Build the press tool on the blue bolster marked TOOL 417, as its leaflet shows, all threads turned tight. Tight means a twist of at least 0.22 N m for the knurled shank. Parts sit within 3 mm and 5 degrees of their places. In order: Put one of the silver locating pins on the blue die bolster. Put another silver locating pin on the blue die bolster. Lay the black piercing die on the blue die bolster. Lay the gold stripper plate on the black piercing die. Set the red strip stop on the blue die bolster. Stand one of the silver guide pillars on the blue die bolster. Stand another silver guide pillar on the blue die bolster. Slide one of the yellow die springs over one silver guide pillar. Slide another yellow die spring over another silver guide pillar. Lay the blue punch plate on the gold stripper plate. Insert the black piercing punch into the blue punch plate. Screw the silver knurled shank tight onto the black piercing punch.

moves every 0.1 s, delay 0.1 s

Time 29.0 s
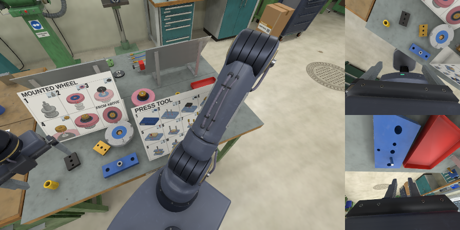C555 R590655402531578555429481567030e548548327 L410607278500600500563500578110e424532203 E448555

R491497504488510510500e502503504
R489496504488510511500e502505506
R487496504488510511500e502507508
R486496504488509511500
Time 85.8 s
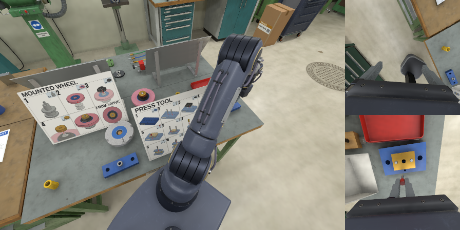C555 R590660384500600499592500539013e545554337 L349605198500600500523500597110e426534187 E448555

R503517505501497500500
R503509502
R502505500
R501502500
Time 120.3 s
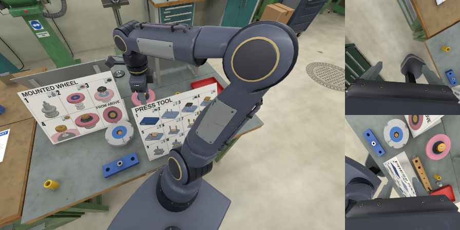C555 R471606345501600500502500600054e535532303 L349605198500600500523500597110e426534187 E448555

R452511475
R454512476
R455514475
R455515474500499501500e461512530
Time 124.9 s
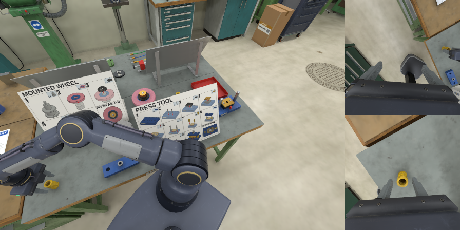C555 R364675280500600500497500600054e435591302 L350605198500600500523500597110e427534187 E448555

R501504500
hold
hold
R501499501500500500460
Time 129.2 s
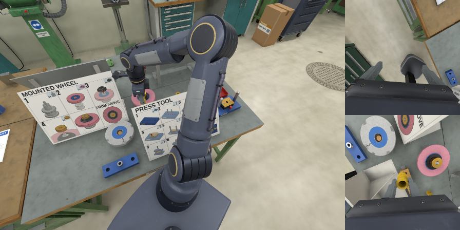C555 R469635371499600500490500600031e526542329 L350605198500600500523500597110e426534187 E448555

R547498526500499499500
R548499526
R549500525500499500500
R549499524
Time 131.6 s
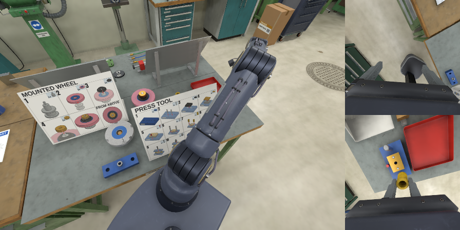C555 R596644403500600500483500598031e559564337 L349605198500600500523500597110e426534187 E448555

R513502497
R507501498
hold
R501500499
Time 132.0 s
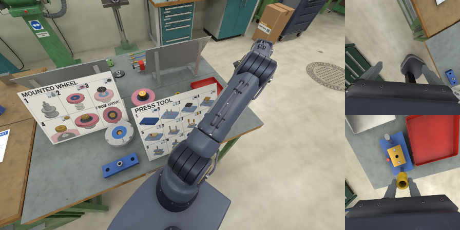C555 R601646403500600500482500598031e561567338 L349605198500600500523500597110e426534187 E448555

hold
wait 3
R499498499
R498498498
hold
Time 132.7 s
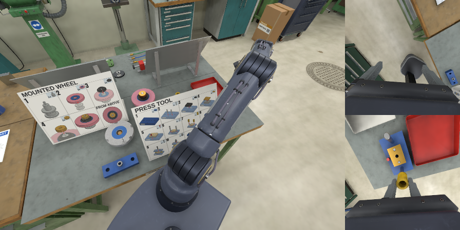C555 R601646403500600500482500598031e561567338 L349605198500600500523500597110e426534187 E448555

R499499498
hold
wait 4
R500500498500500501500
R501502498
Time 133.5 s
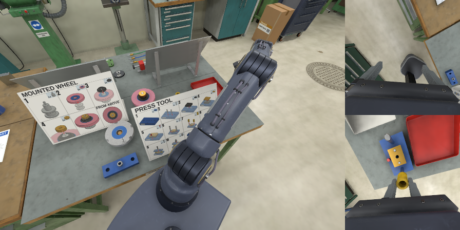C555 R601646402500600500482500598031e561567338 L349605198500600500523500597110e426534187 E448555

R501504498
R500506499e504503498
R500509499
R500511499
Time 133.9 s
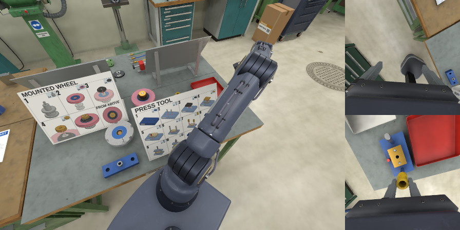C555 R601648402499600500482500598031e563569337 L349605198500600500523500597110e426534187 E448555

R500513499
R500515499
R500517499
R500519499
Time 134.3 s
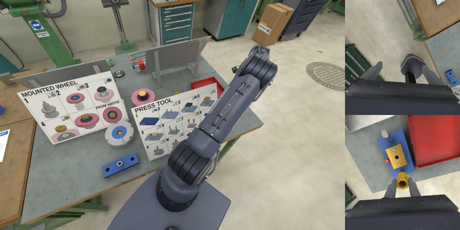C555 R601655402499600500482500598031e564571338 L349605198500600500523500597110e426534187 E448555

R500519499
R500519499
R499518499
R499517499
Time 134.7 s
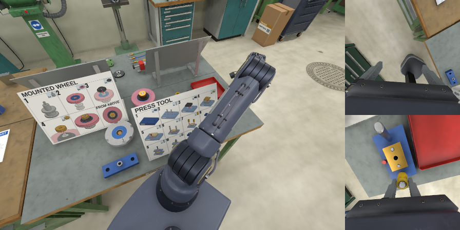C555 R601663402499600500482500598031e565574340 L349605198500600500523500597110e426534187 E448555

R500514499
R500511498
R500505499
hold
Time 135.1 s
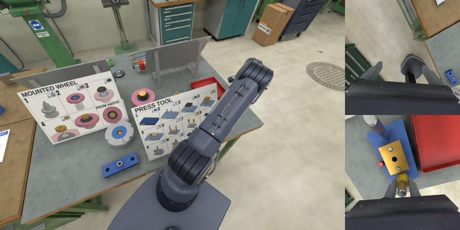C555 R601670402499600500482500598031e566577341 L349605198500600500523500597110e426534187 E448555

hold
R500500499500500500513
hold
hold
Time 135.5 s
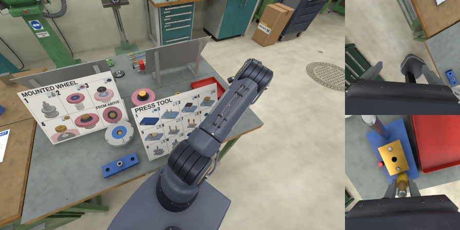C555 R601670402500600500482500598041e566578341 L349605198500600500523500597110e426534187 E448555

hold
hold
hold
R500494499
R500488499
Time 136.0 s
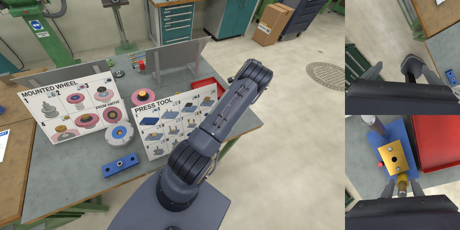C555 R601669402499600500482500598044e566577341 L349605198500600500523500597110e426534187 E448555

R500480499
R500473499
R500467499
R498463500500500500510
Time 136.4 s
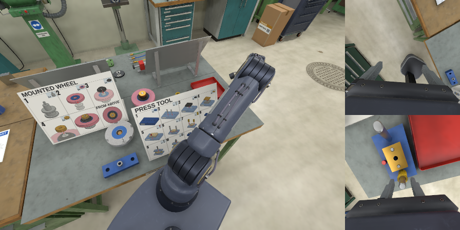C555 R601661402500600500482500598044e565574340 L349605198500600500523500597110e426534187 E448555

R490467501
R480473503
R466483505
R454490507
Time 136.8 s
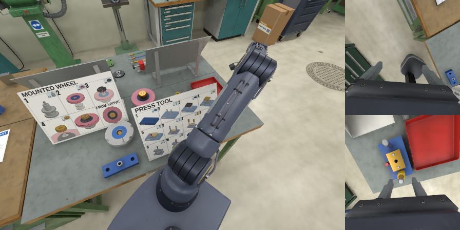C555 R595648403500600500482500598054e561567338 L349605198500600500523500597110e426534187 E448555

R450497506
R449501506500501500500
R449505506
R450508506
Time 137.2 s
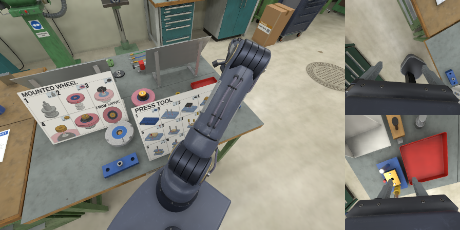C555 R573647407500600500483500598054e553559337 L349605198500600500523500597110e426534187 E448555

R450509506
R450511505
R451512505
R452513505
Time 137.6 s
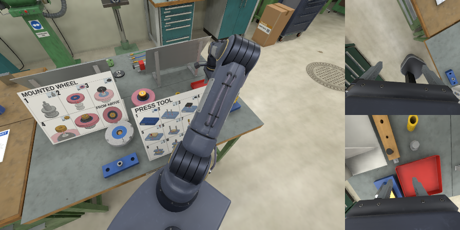C555 R549653410500600500483500598054e544558341 L349605198500600500523500597110e426534187 E448555

R452514504
R451515503500501500500
R452516503
R455516503e487510513
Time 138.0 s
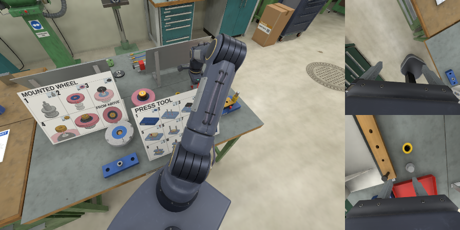C555 R530659412500600499484501599054e539559345 L349605198500600500523500597110e426534187 E448555

R462514503
R468513502
R477510501
R484507500
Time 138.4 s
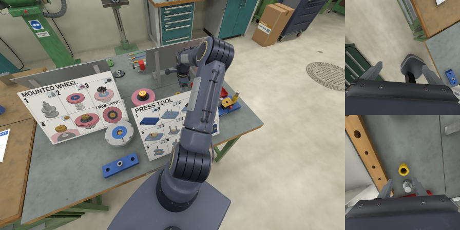C555 R514665413500600499484501599054e534563350 L350605198500600500523500597110e426534187 E448555

R491503500
R495501500
R498501499
hold
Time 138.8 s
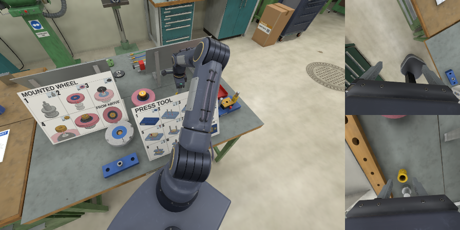C555 R510667414500600499484501599054e531565352 L350605198500600500523500597110e426534187 E448555

hold
hold
hold
hold
R501499499
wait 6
R501503500
R500509500
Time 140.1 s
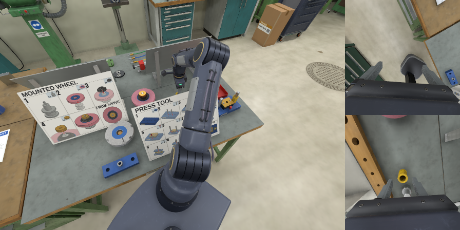C555 R511667414500600500484500599054e531565352 L350605198500600500523500597110e426534187 E448555

R500515499
R500518499501500500500
R501516499
R501510499
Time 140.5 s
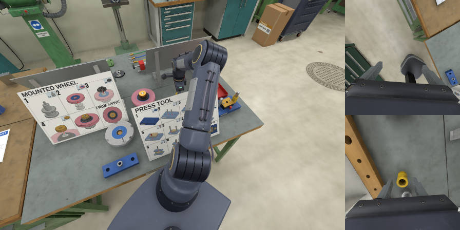C555 R510674414500600500484500599054e531568354 L350605198500600500523500597110e426534187 E448555

hold
R500500499
R500499499500500500460
R500499499500500500460
R500499499500500500460
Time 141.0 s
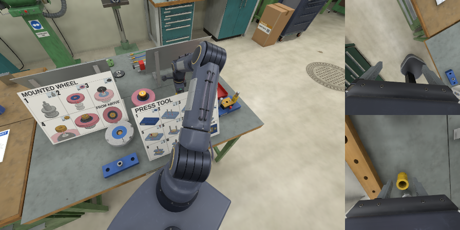C555 R511676414500600500484500599054e531569355 L350605198500600500523500597110e426534187 E448555

hold
R501499499500500500460
R501499499500500500468
hold
hold
